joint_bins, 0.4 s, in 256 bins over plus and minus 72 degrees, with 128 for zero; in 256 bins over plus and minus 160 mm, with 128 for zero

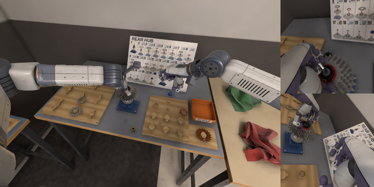R joints 81 35 -81 96 83 -46 1, 590 -2 198, 11 18 -98, 48 85 21, 30, tips 16 16 107, 16 78 108, 6 43 74, -10 40 66, -22 39 60. L joints 89 50 -101 113 44 -73 117, 591 196 131, 18 -27 -94, -80 -60 2, 31, tips 16 -15 108, 16 -78 108, 6 -44 72, -10 -41 62, -22 -40 56. Torso joints 707. Base. Head 13 45. Camera 129 18 595, 68 16 -71, 23 -97 0

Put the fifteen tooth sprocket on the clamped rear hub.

128 128 128 128 128 128 128 79 128 128 128 128 128 128 128 128 128 128 128 128 128 128 128 135 130 134 131 138 121 122 102 128 130 131 128 126 131 128 128 129 128 128 130 129 128 130 128 128 128 128 128 128
